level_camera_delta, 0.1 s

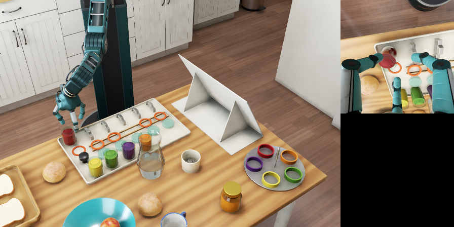R -401 1051 1177, 0 100 0, 100 1 -8, 70, tips 0 -43 152, 37 21 152, -37 21 152. Base. Camera 1155, 0 65 76, 100 0 0

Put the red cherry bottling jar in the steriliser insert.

R498501498500496500499t500500500i499499500m501499500
